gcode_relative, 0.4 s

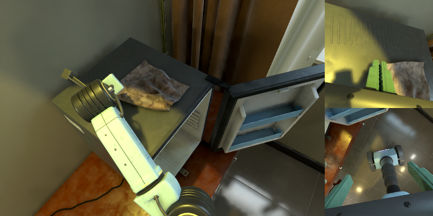R 356 29 1310, 0 0 -100, 0 -100 0, 110. L 617 635 1289, 71 7 -70, 40 -86 33, 3. Camera 188 505 1785, 55 -4 -83, -17 -98 -6

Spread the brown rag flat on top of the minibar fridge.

T2 G91 G1 X-6.9 Y15.1 Z-9.9 A-1.6 B-0.7 C-0.5 S5.0
